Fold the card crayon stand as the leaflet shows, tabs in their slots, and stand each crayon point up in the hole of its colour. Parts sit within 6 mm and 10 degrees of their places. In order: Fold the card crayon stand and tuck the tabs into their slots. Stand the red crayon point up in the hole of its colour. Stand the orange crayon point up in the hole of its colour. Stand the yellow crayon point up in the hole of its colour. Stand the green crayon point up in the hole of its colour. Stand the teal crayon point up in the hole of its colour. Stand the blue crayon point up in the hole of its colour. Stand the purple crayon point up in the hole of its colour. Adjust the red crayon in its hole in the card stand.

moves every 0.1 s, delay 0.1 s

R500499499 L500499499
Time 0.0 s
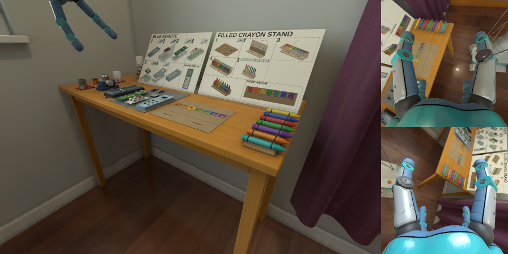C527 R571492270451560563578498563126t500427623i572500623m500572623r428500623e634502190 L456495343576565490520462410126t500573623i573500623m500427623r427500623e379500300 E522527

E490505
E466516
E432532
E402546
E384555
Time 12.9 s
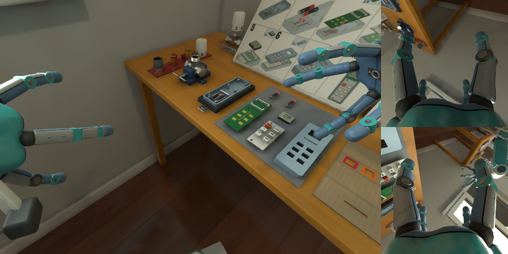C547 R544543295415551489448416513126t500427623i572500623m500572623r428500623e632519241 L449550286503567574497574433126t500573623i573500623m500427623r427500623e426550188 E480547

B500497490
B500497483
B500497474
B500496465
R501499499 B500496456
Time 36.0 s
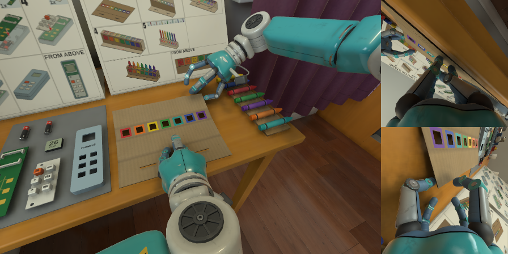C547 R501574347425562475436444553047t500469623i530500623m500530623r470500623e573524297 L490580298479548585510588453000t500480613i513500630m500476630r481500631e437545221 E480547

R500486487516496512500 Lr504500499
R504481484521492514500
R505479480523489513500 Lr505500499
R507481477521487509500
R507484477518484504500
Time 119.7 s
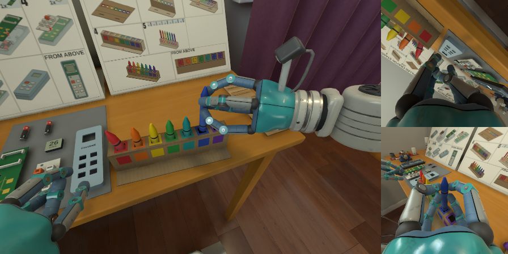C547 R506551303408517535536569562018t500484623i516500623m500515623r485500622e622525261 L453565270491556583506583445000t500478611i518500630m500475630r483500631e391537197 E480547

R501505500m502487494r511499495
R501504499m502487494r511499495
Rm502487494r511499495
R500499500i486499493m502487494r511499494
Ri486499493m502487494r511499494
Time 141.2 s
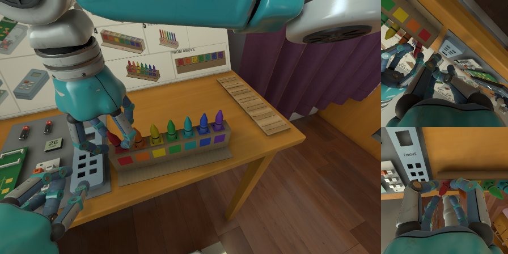C547 R465560293500600500586500450034t500476623i524500623m500523623r476500623e537511301 L453564270491556583506583445000t500478611i518500630m500475630r483500631e391537197 E480547

R501482500
R500482500
R500485499
R500490499
hold
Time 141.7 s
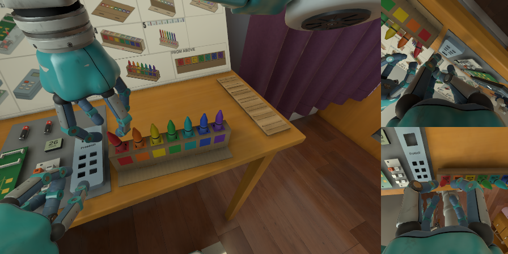C547 R465553293500600500586500450034t500476623i524500623m500523623r476500623e537508302 L453564270491556583506583445000t500478611i518500630m500475630r483500631e391537197 E480547

hold
hold
R499502499
R498506498
R497510498
R497513498
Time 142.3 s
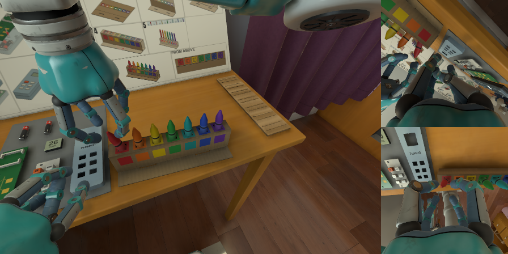C547 R464554293500600500586500450034t500476623i524500623m500523623r476500623e536508302 L453564270491556583506583445000t500478611i518500630m500475630r483500631e391537197 E480547

R499514498
R500513499
R501510500
R501507500
hold
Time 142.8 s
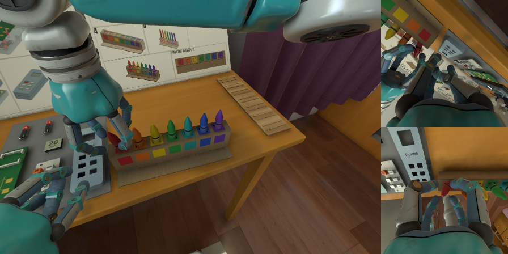C547 R464561293500600500586500450034t500476623i524500623m500523623r476500623e536511300 L453564270491556583506583445000t500478611i518500630m500475630r483500631e391537197 E480547

R500500499
Rt500504500i496500500m500497500r504500500
Rt500511500i489500500m500489500r511500500
Rt500503499i495500498m500496499r505500498
Rt500502500i498500500m500498500r503500500
Rt500504500i495500500m500496500r505500500
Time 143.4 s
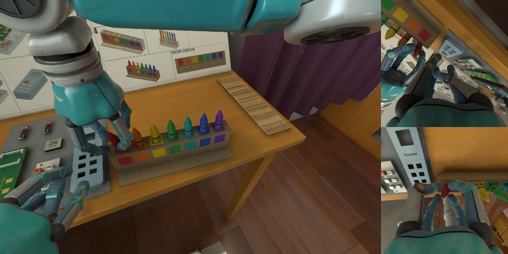C547 R464562293500600500586500450021t500483623i517500623m500517623r483500623e536511300 L453564270491556583506583445000t500478611i518500630m500475630r483500631e391537197 E480547

Rt500504499i495500499m500495499r505500499
Rt500502500i498500500m500498500r502500500
Rt500501499i498500499m500499499r502500499
Rt500504498i494500497m500494497r506500497
Rt500505498i492500497m500493497r507500497
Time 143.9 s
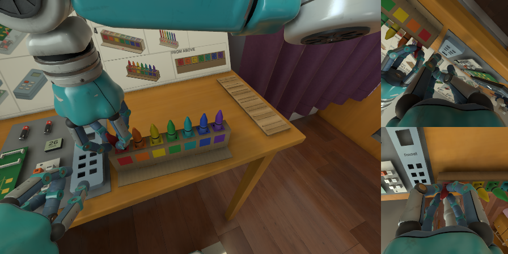C547 R464562293500600500586500450016t500485622i515500623m500515622r486500622e536511300 L453564270491556583506583445000t500478611i518500630m500475630r483500631e391537197 E480547

Rt500503499i494500498m500495498r505500498
Rt500501500i496500499m500497499r503500499
hold
Ri496500498
Rt500502499
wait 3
R500498499
R500496499
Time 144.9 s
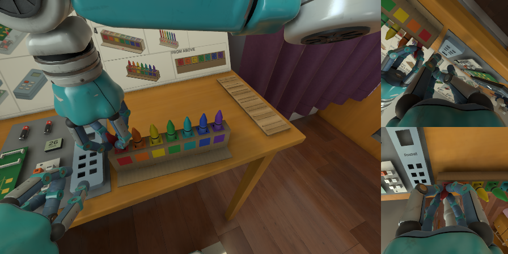C547 R464562293500600500586500450013t500487622i513500622m500513622r488500622e536511300 L453564270491556583506583445000t500478611i518500630m500475630r483500631e391537197 E480547

R500496499500500503500
R502497500501500507500
R504497499501500509500
R504497498501500511500
R504498499502501512500e523512500
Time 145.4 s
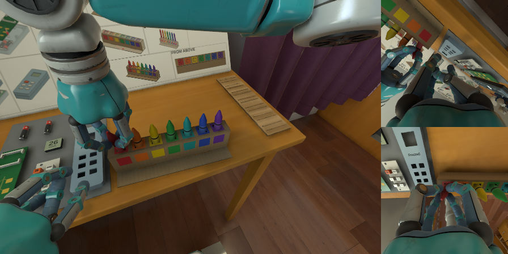C547 R464560293491600501586508450013t500487622i513500622m500513622r488500622e541512301 L453564270491556583506583445000t500478611i518500630m500475630r483500631e391537197 E480547

R504499499502500511500e523513498
R503500499501500508500e517509498
R502501499500500506500
R501502499500500503500
hold
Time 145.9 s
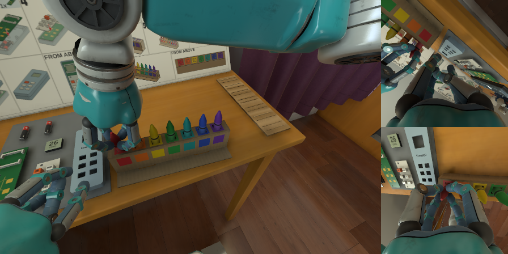C547 R466561292474596504583525450013t500487622i513500622m500513622r488500622e551518301 L453565270491556583506583445000t500478611i518500630m500475630r483500631e391537197 E480547

R500500499
Lt500499499
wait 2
Rt500501500i498500499m500499499r502500499
Rt500501500i499500500m500500501r501500500
Rt500498500i501500500m500502500r498500500 Lt500498498
Rt500497500i503500500m500503500r497500500
Rt500496500i504500500m500504500r496500500
Rt500492500i508500500m500508500r491500500
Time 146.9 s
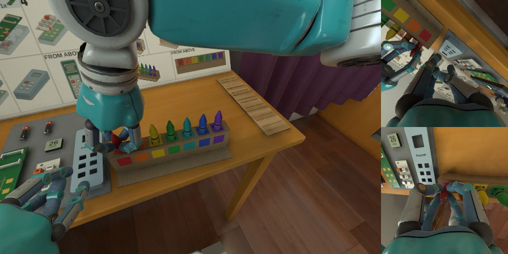C547 R466562292473596504583525450017t500485622i515500622m500515622r486500622e551518301 L453565270491556583506583445000t500479611i518500630m500476630r483500631e391537197 E480547

Rt500493501i508500501m500507501r492500501
Rt500494501m500506501r493500501
hold
hold
R500496500i501500500
R500492500m500501500r499500500
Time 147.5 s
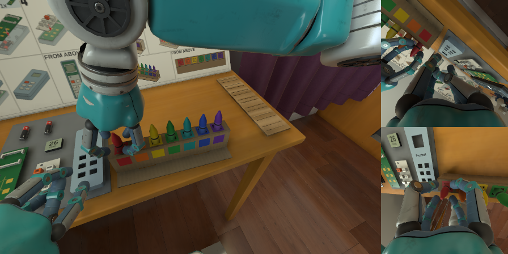C547 R466562292473596504583525450033t500476623i523500623m500523623r477500623e551518301 L453565270491556583506583445000t500479611i518500630m500476630r483500631e391537197 E480547

R501486500
R501480500
R500479499
R500483499
R500489500
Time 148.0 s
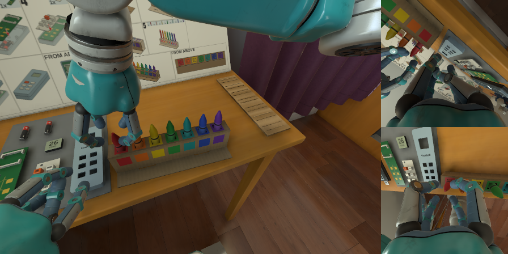C547 R466554292473596504583525450034t500476623i524500623m500524623r476500623e550515303 L453565270491556583506583445000t500479611i518500630m500476630r483500631e391537197 E480547

hold
hold
hold
R503494500
R508488502500500501500t500496500i504500500m500504500r496500500
R519483507499500503500t500487500i513500500m500513500r487500500
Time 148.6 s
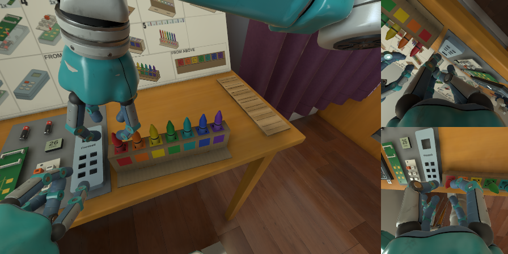C547 R466552292473596504583525450034t500476623i524500623m500524623r476500623e550514304 L453565270491556583506583445000t500479611i518500630m500476630r483500631e391537197 E480547

R531481513499500505500
R542482518498500508500e554502504
R549485520497500510500e565503498
R550487520497500510500e568499493
R546488519497500509500e562494489
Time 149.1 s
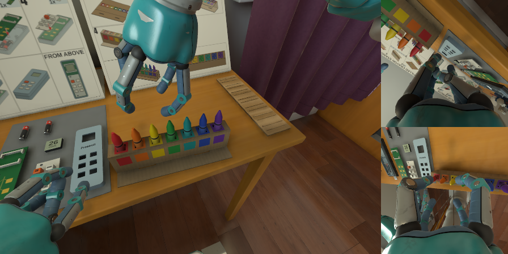C547 R484542300462592501579533449059t500464623i536500623m500536623r464500623e574513306 L453564270491556583506583445000t500479611i518500630m500476630r483500631e391537197 E480547

R534491515498500507500e546494489
R522494510499500504500e529496492
R511496504499500502500
R503498501
hold
